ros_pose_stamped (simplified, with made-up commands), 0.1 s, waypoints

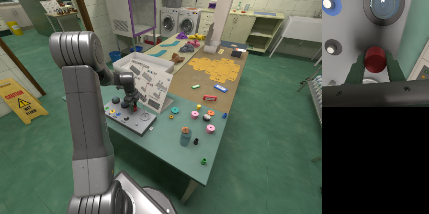R 403 -436 76, 0 0 -100, 33 -94 0, 35. Base. Head -52 45. Camera -118 -66 696, 43 -56 -71, -79 -62 0
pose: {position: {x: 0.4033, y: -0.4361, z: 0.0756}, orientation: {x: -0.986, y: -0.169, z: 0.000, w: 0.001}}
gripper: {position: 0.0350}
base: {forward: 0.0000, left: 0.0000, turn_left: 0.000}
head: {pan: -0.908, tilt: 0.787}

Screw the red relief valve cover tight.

pose: {position: {x: 0.4030, y: -0.4354, z: 0.0764}, orientation: {x: -1.000, y: -0.028, z: 0.000, w: 0.002}}
gripper: {position: 0.0005}
base: {forward: 0.0000, left: -0.0001, turn_left: -0.001}
